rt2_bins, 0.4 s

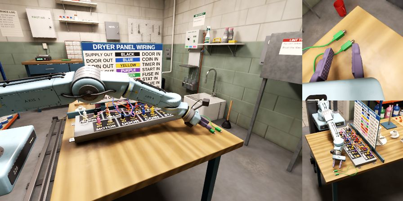R 897 -190 36, 70 -50 -51, -58 -82 0, 40. Base. Camera 445 -574 358, 40 85 -35, 91 -42 1

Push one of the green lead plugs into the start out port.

0 139 122 115 128 128 128 114 128 128 128
